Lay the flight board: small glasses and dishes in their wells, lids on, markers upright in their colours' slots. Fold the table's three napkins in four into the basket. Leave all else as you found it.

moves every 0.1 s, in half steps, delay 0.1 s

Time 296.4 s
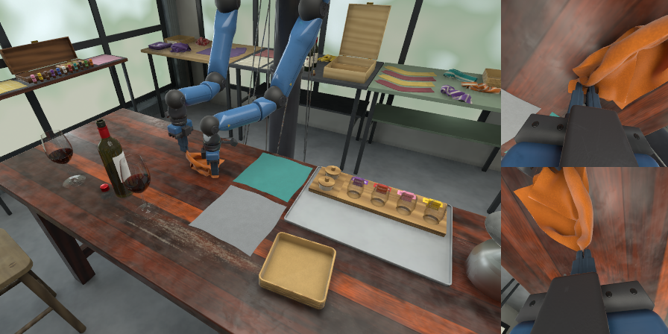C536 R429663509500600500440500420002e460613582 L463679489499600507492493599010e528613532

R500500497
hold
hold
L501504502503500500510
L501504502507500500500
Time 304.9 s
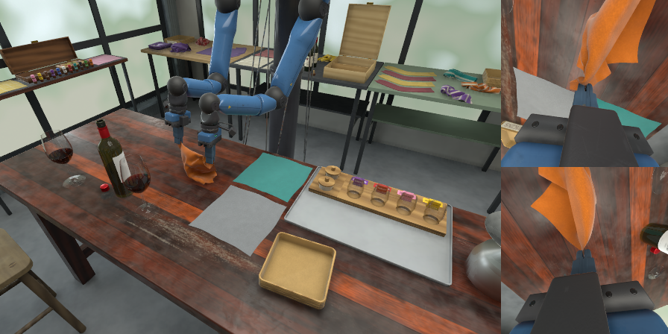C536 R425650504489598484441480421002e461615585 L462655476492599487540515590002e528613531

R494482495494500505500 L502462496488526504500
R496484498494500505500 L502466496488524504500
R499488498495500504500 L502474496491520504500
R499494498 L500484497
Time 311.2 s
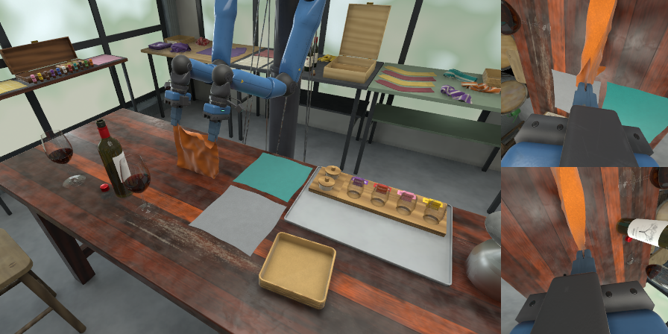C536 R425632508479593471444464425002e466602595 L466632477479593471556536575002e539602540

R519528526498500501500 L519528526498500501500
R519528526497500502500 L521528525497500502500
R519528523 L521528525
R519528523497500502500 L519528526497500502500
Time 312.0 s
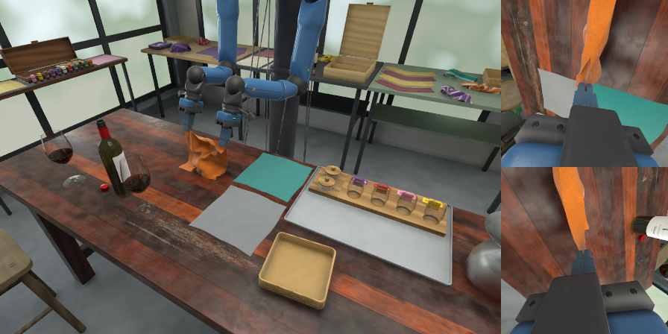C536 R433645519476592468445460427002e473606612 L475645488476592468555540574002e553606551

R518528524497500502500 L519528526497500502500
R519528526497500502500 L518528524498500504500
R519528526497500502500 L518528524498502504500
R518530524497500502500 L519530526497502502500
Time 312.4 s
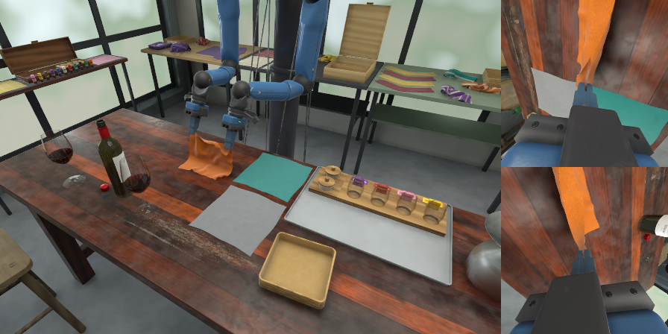C536 R437651524474590466446457428002e476607620 L479651493474590466554543573002e561607557

R518530524497498502500 L519528526497500502500
R519528526497500502500 L518528524497500502500
R519526526497500502500 L519528523497500502500
R518526524497500502500 L519526523497500502500
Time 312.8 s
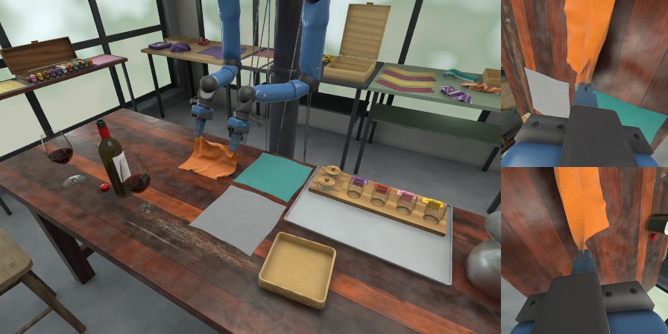C536 R441657530473589463447454429002e478607628 L483658499472589464553546571002e568607561

R517524523497500502500 L518522524497500502500
R518522521 L517522523497500502500
R518520521498500501500 L515520521
R515520521497500502500 L515520521497500502500
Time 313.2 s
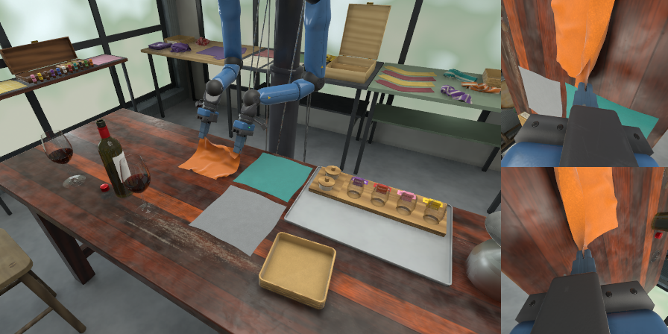C536 R445663535471588462448452429002e479606635 L487663504471588462552548570002e574606564

R517520523497500502500 L517520523
R517518523497500502500 L517520523497500502500
R515518521 L518518521
R515518521497500502500 L517518523498500501500
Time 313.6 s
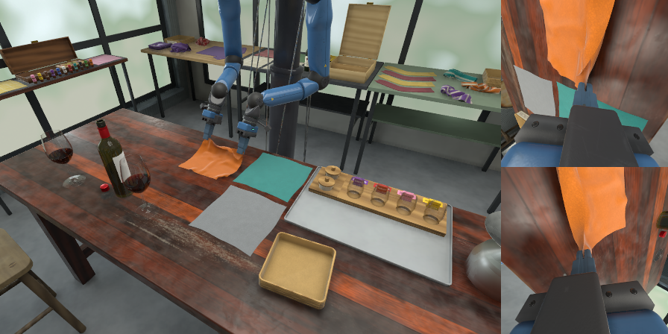C536 R449667540470586460448450431002e480605641 L490668509470586460552551569002e580605566

R515518521 L515520521497500502500
R515518521498500501500 L514518519
R513516518498500501500 L515514517498500501500
R507508510 L507506510
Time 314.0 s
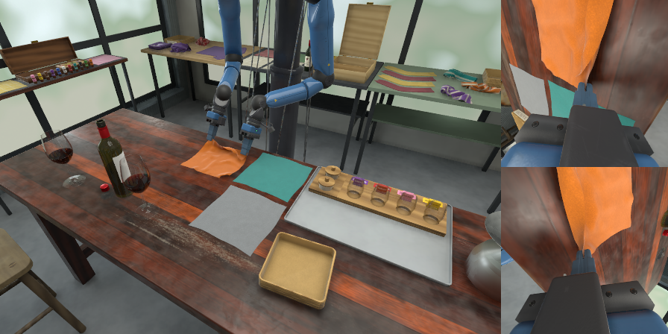C536 R452671544469585458449448432002e479604646 L494672513469585458551553568002e585604567

L502502503
hold
hold
hold
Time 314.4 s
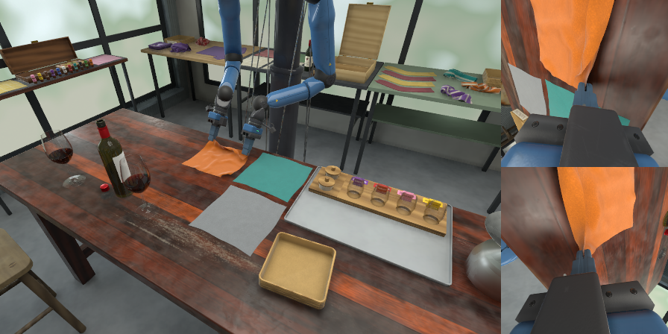C536 R453673546468585458449447432002e479603648 L495673515468585458551553568002e586604567

R504498502500500500511 L502498503500500500511
R505496504500500500524 L504496505500500500524
R505496506 L505496506
R505496506500500500527 L505496506500500500526
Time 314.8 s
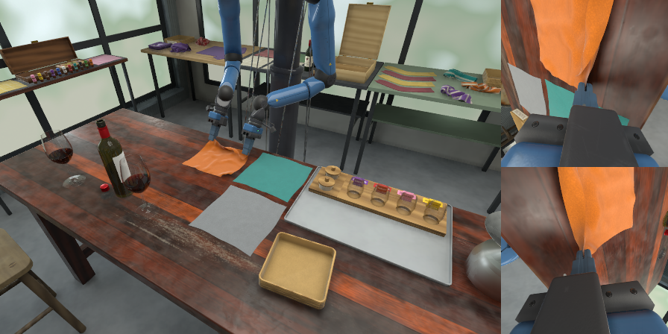C536 R454672546468585458449447432005e479603648 L495673515468585458551553568007e587603567

R506492508 L506492508
R508488511500500500506 L508486511500500500505
R512482516 L512482516
R513478518500500500505 L513478518500500500506
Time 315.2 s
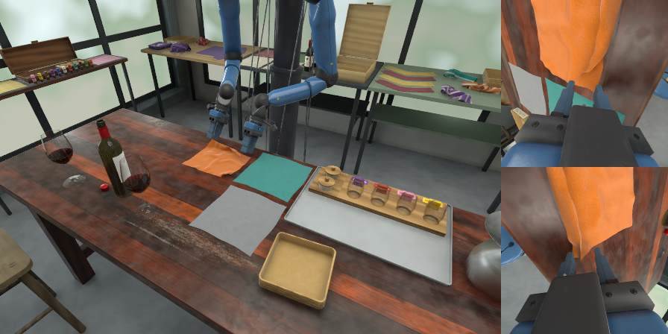C536 R455670548468585458449447432039e478603650 L497671517468585458551553568038e589603567

R510472507 L504472512
R504470495 L494470502
R490470473 L475472483
R478472449 L457474465
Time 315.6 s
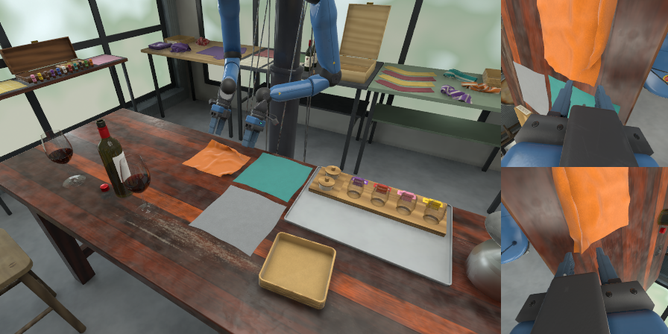C536 R457665550468585458449447432044e477602653 L498665520468585458551553568044e592602566

R474480442 L450478460
R478488449502500499503 L457486465502500499503
R486496463508500494500 L467494475508500494500
R489500476516500488506 L478502484516500488506
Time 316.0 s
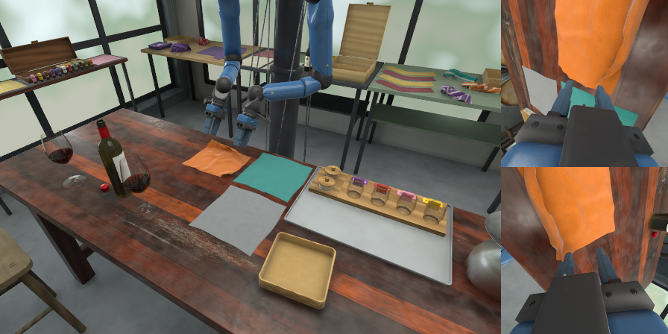C536 R452660538469585458449448432044e479605642 L488660512469585458551552568044e581605565

R493504480523500483500 L483506487523500483500
R495508479524500482504 L483508490524500482509
R495510479526500481500 L482508489526500481500
R493510480526500481503 L482510489526500481504
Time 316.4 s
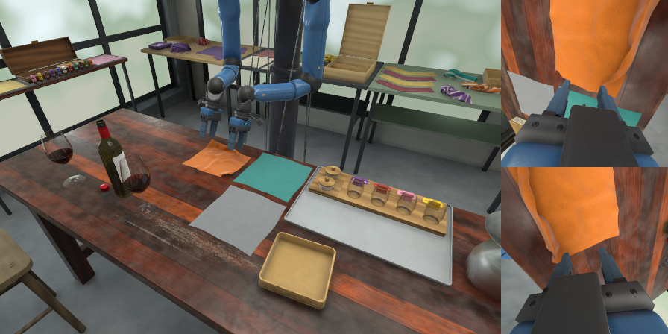C536 R451661533479594472444465425054e478607628 L484662509478593472556536575053e568607560

R493510480524500482500 L483510490526500481500
R496510481524500482503 L486510491523500481503
R497508482524500482500 L486508491521500482500
R497506485521500485500 L487506492519500486500
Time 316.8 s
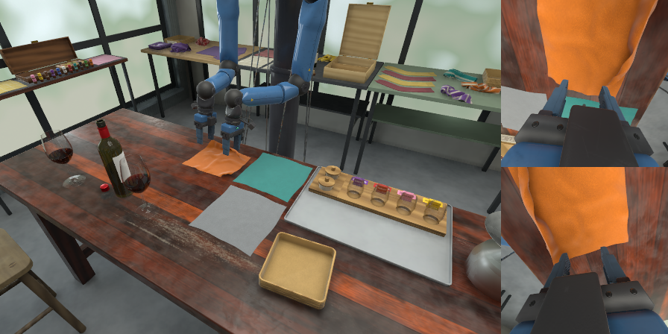C536 R449664529493599490441488420060e474606612 L480664506492599490559512579060e553606552

R497502492511500492500 L491502494511500492500
R499500498
hold
L502498503500500500500
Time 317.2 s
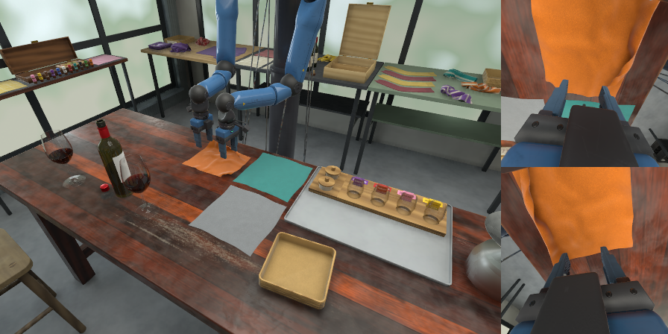C536 R448665527500600500441500420060e471605604 L478665505500600500560500580060e546605547

hold
hold
R503512500500498500494 L504512502500496500494
R508524501500494500483 L510522507500494500483
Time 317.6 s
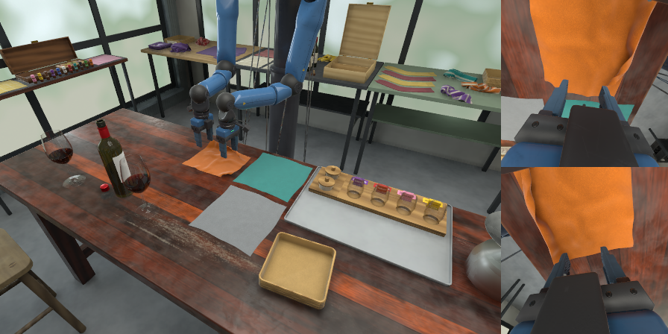C536 R449665527500600500441500420060e471605604 L478665505500600500560500580060e546605547

R514534502500492500500 L517532513500492500500
R515538504499490498479 L519538513500490500478
R512534503499492498500 L518536511500492500500
R507526502500494500500 L510528507
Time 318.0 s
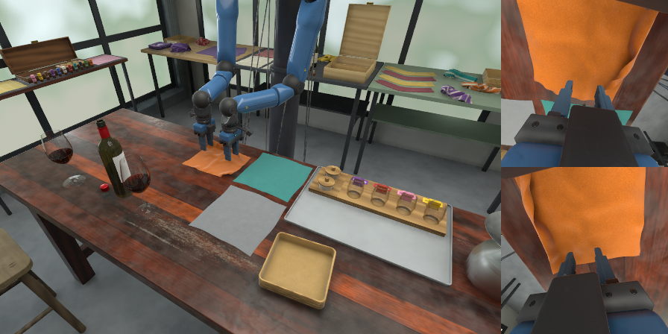C536 R451672527500600500445500416038e472605604 L481672507500600500555500584038e549605549

R503520500 L505522504500498500500
R502518499 L504518502
R502516499 L503516500
R500512500 L501514502
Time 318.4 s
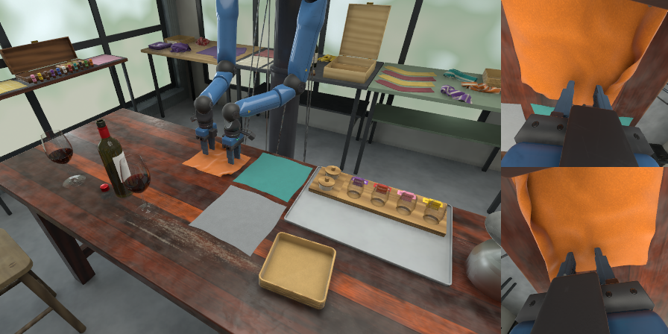C536 R452677528500600500448500415038e472605604 L483677508500600500553500585038e550606550

R500508500 L500508500
hold
hold
hold
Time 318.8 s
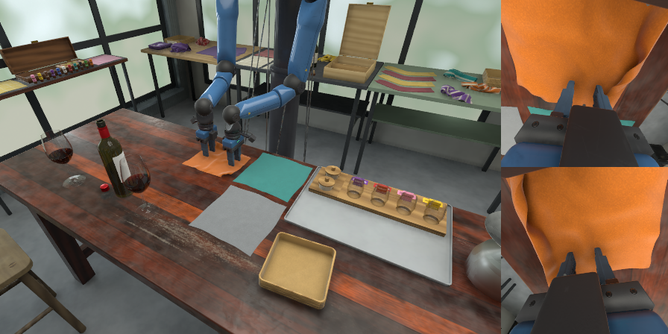C536 R452679527500600500448500415038e472605603 L483679508500600500553500585038e550606550

hold
R501500502 L500502500
R501502502
R500504500
L500504500
hold
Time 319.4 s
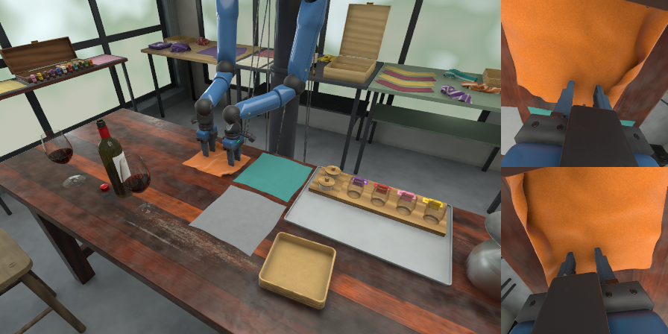C536 R452679528500600500448500415038e472605604 L483679508500600500553500585038e550606550

R500504500500500500492 L500504500500500500492
hold
hold
hold
hold
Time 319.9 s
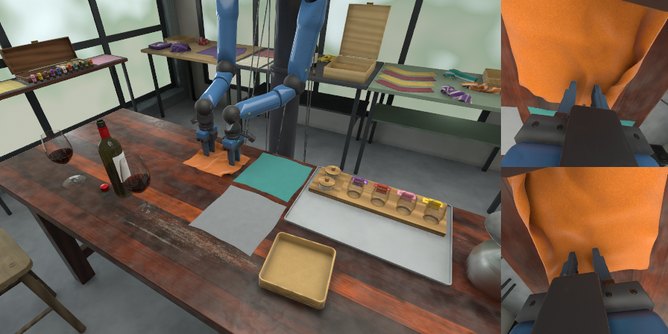C536 R452679528500600500448500415031e472605603 L483679508500600500553500585031e550606550

R500506500
R500506500500500500493 L500504500500500500493
R500504500
hold
hold
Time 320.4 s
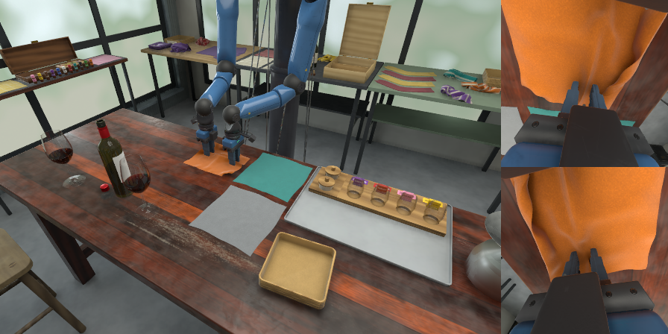C536 R453679528500600500448500415024e472605603 L483679508500600500553500585024e550606550

R498504501500500500493 L500504500500500500493
hold
R500506500
hold
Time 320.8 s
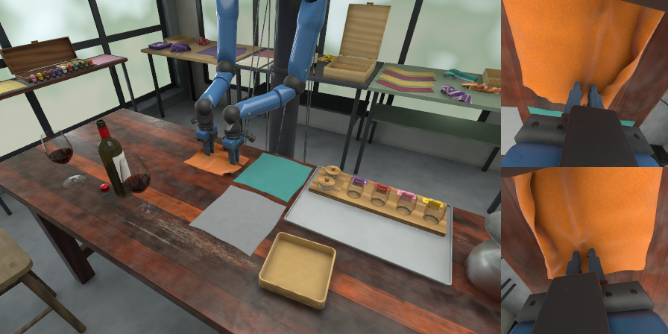C536 R452679528500600500448500415017e472605604 L483679508500600500553500585017e550606550

R500504500500500500492 L500504500500500500493
hold
L500504500500500500497
hold
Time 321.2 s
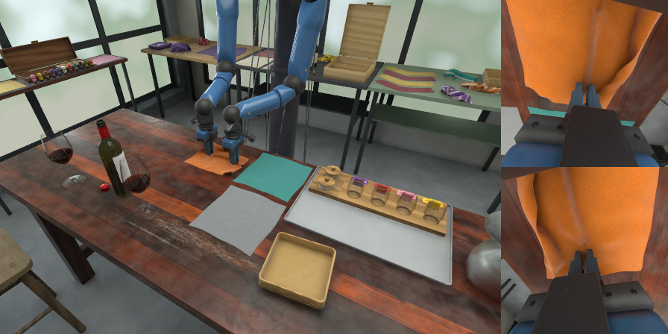C536 R452679528500600500448500415010e472605603 L483679509500600500553500585006e550606550

R498506501 L500504500500500500505
hold
R500504500
hold
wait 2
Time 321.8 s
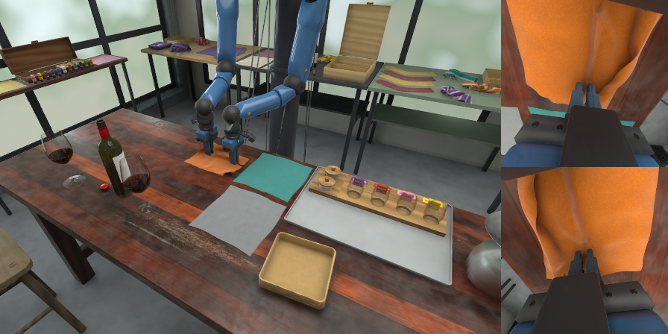C536 R452679528500600500448500415010e472605603 L483679508500600500553500585010e550606550

hold
hold
R498506501
hold
R500504500
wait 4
R498506501
hold
R500504500
hold
L502506499
hold
L503504500500500500497
R498506501 L501504502500500500495
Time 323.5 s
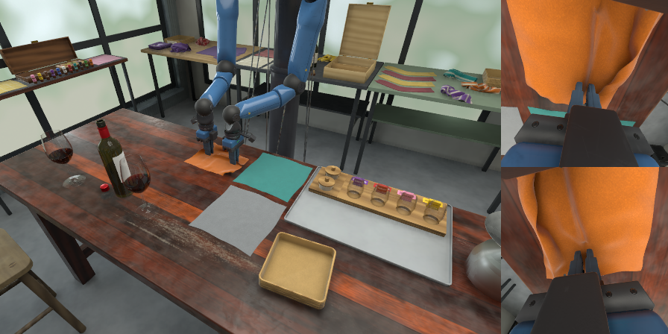C536 R452679528500600500448500415010e472605603 L483679508500600500553500585010e550606550

hold
R498504501500500500495
R498504501500500500495 L502506499
R500504500500500500495
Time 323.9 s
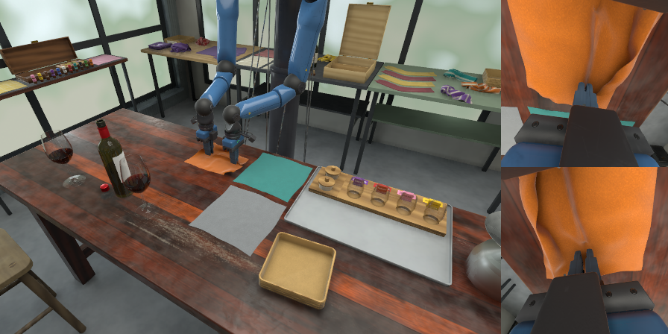C536 R452679528500600500448500415010e472605604 L483679509499600500553500585002e550606550

R500506500 L502504499
hold
hold
R500504500
L500506500
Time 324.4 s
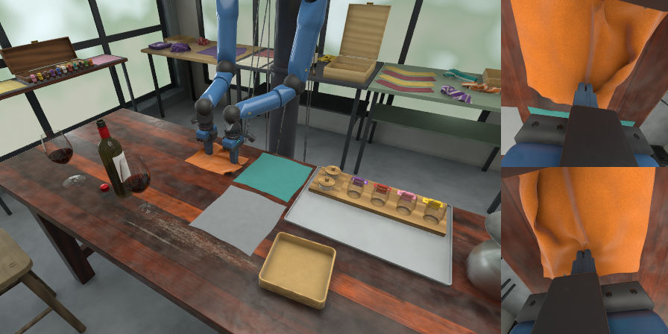C536 R452679528500600500448500415002e472605604 L483679509500600500553500585002e550606550

hold
hold
R500506500 L502504499
hold
hold
R500504500
L502506499
hold
hold
R500506500 L502504499
hold
hold
L500506500
R500504500
hold
L502504499
hold
R500506500
hold
L502506499
R500504500
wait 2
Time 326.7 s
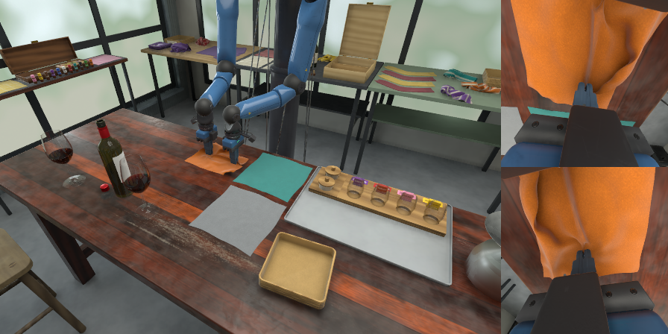C536 R452679528500600500448500415002e472605603 L483679509499600500553500585002e550606550

R500506500
hold
L502504499
R498504501
L500506500
hold
R500506500
hold
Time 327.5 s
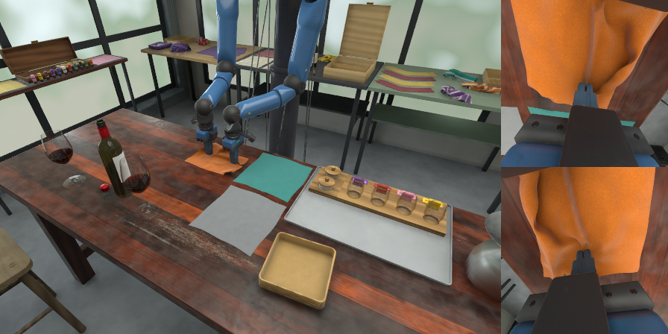C536 R452679528500600500448500415002e472605604 L483679509499600500553500585002e550606550

L502504499
hold
R500504500
L500506500
hold
hold
R500506500
L502504499
hold
hold
R500504500 L500506500
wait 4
R498496501 L502494499
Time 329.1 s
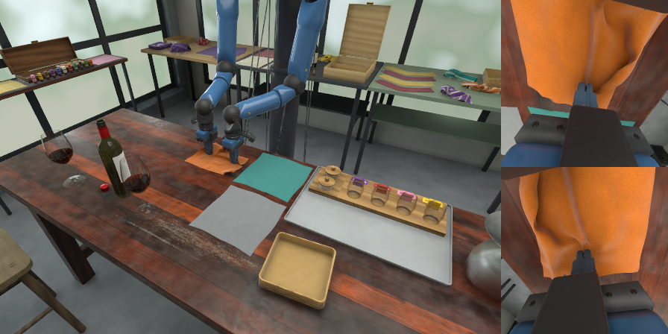C536 R452679528500600500448500415002e472605604 L483679509500600500553500585002e550606550

R498484501500502500500 L502484499
R500474500 L499474498
R500468500 L499468498500502500500
R500466500500502500500 L499466498
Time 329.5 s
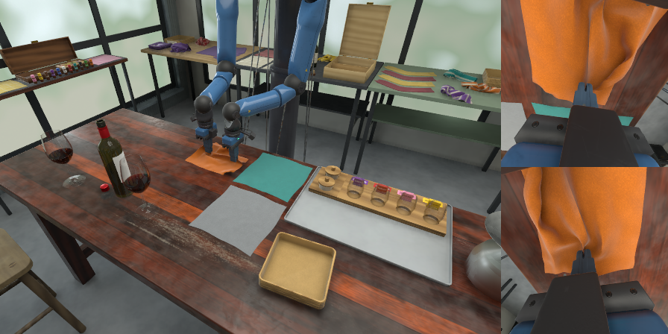C536 R452675528500600500447500415002e472605604 L483675508500600500553500585002e550606550

R500468500 L499468498500502500500
R499470498 L498468497500502500500
R496470498502502499500 L498468494500502500500
R495470496 L496468491
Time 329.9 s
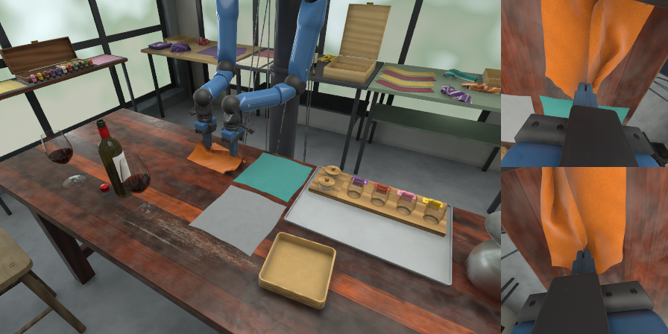C536 R452668527500600499446500416002e472605605 L483668508499600500555500584002e551606550

R495468494500502500500 L494468492500502500500
R494466492 L492466489
R492462489501502502500 L489462486502502499500
R487460485501504502500 L486460481502504499500
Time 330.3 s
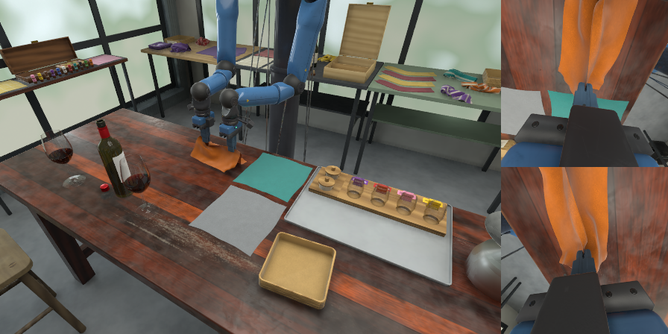C536 R451661526500600500445500417002e472605604 L481660505499600500556500583002e549605549

R484460482500504500500 L485460476500504500500
R483460480 L484462475
R485462479500502500500 L482462476499502498500
R482462479500504500500 L482462476499504498500
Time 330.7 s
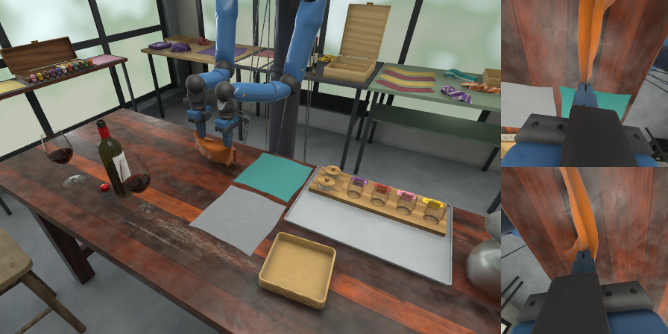C536 R447652522500600500443500418002e470604599 L477652500499600500557500582002e544604545

R483462480 L482464476500504500500
R485468483500502500500 L486470478
R489476488 L491476484500502500500
R495488494501502502500 L495488494
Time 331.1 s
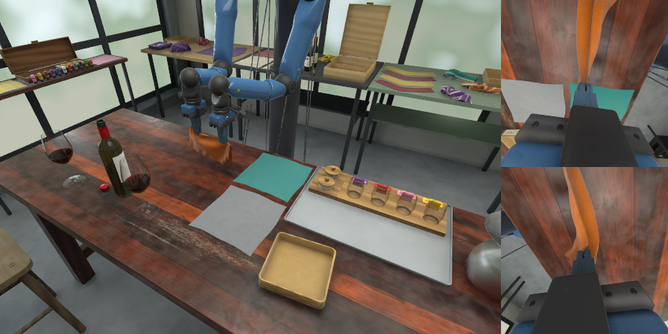C536 R444644518500600500441500419002e467602593 L474644495500600500559500580002e538602541

R499496498 L498496497
hold
hold
hold
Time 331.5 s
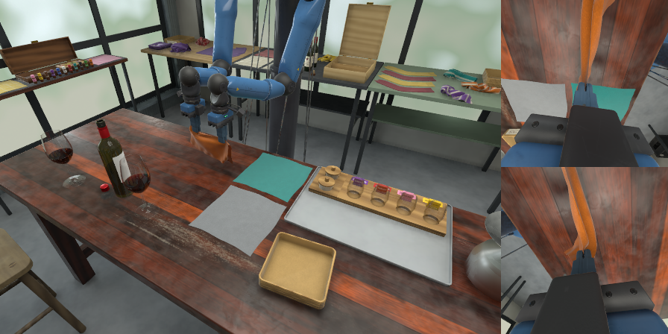C536 R444643517500600500440500420002e467601592 L473643494500600500560500580002e537601540

hold
hold
hold
hold
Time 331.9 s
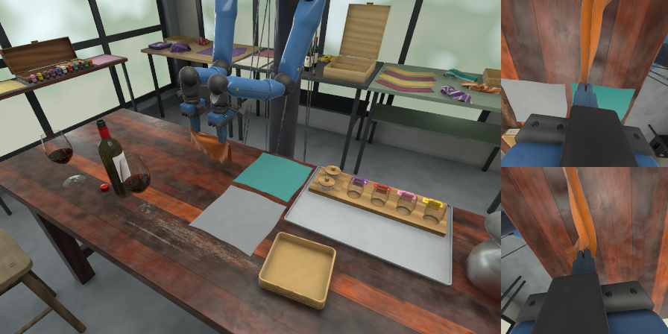C536 R443643517500600500440500420002e467601592 L473643494500600500560500580002e537601540

hold
hold
hold
hold
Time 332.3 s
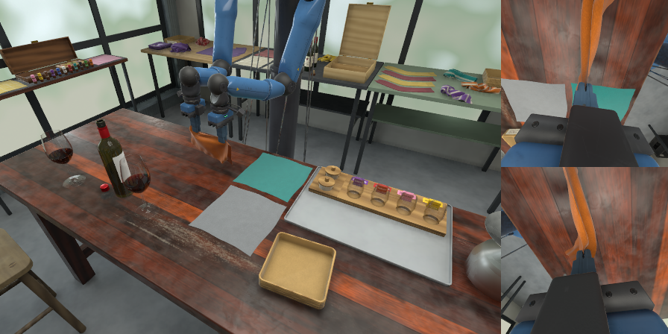C536 R444643517500600500440500420002e467601592 L473643494500600500560500580002e537601540

hold
hold
hold
hold
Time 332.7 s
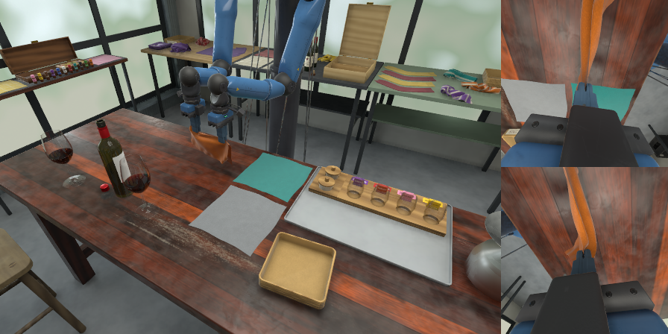C536 R444643517500600500440500420002e467601592 L473643494500600500560500580002e537601540

hold
hold
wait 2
R493504490 L493502490498500501500
R485508479497500502500 L485506479497500502500
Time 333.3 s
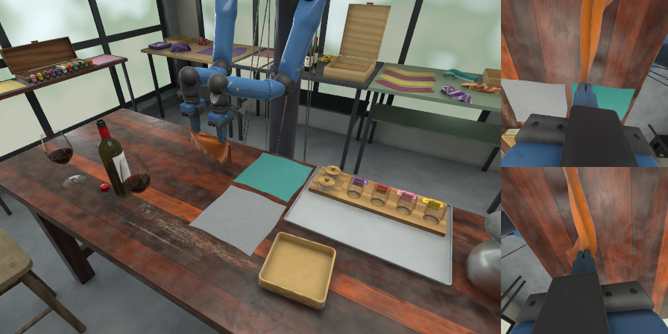C536 R444643517500600500440500420002e467601592 L473643494500600500560500580002e537601540

R475510469495500504500 L477510469495500504500
R472514466494500505500 L474514465494500505500
R478520474489500508500 L481520474489500508500
R492524489486500511500 L492524489486500511500
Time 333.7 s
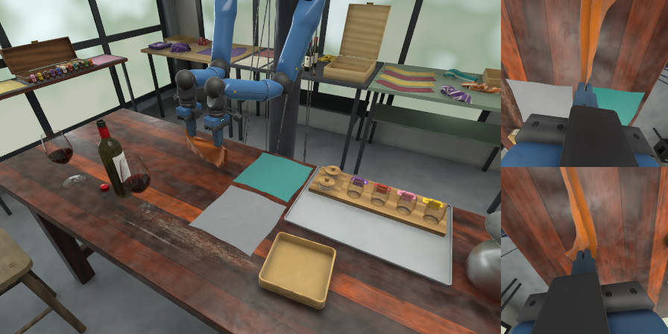C536 R439646511498600497440496420002e465599588 L469646488497600497560504580002e534600537

R506522508484500512500 L508522507484500512500
R517516523484500512500 L517518520484500512500
R520516527486500511500 L520516527486500511500
R519518526487500509500 L519516526487500509500
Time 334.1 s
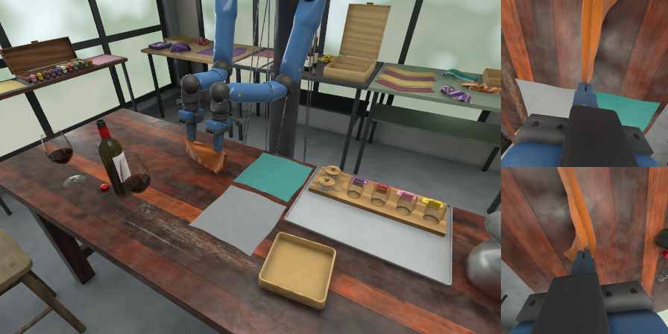C536 R439651511490598486441482421002e468603596 L469651489489598486559518579002e541603542

R517520523490500510500 L518518524489500508500
R517520523490500510500 L517520523490500507500
R518518524489500508500 L518520521490500507500
R518518524490500507500 L519518523489500508500
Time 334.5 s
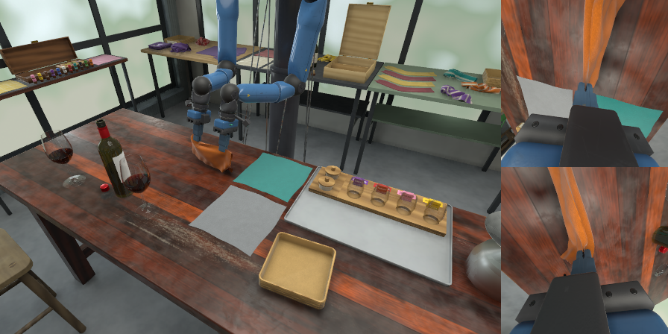C536 R443655517482596477443471423002e473606607 L473655494483596477557529577002e551606550

R518520524490500507500 L519518526489500508500
R518518524489500508500 L519520526490500507500
R519520526490500507500 L518520524490500507500
R518520524490500507500 L518520521489500508500
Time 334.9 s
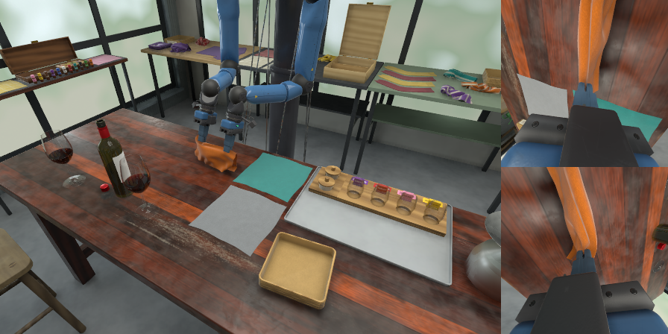C536 R447659522477592469445462426002e476607618 L477659500477592470555538574002e560607556

R517520523489500508500 L518520521489500508500
R515520521489500508500 L517520523490500507500
R515520521490500507500 L515518521490500507500
R515520521492500506500 L515518521490500507500
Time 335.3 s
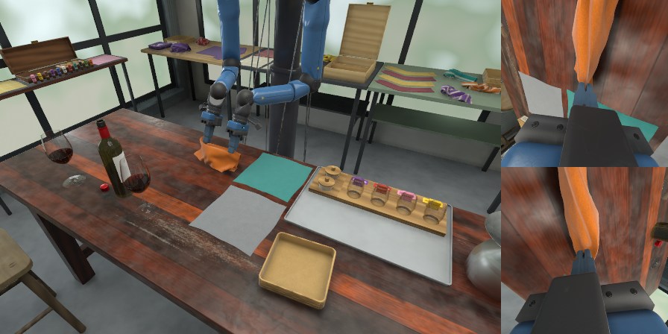C536 R451664527472588462448453429002e477607628 L481664505472588462553547571002e569607561

R515520521490500507500 L515520521490500507500
R514520519490500507500 L516520518490500507500
R514520519490500507500 L514520519490500507500
R514518519490500507500 L514520519492500506500
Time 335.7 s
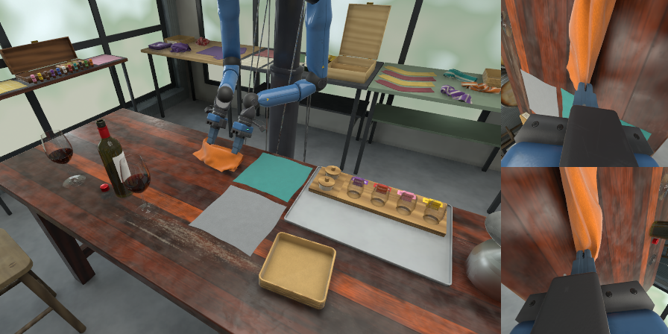C536 R454668531467584456450445433002e477606636 L484668509467583456550555567002e577606563

R513516521492500506500 L516518518492500506500
R511516519494500505500 L513516518493500508500
R511514514494500505500 L512514516495500506500
R511512514495500504500 L509512513495500504500
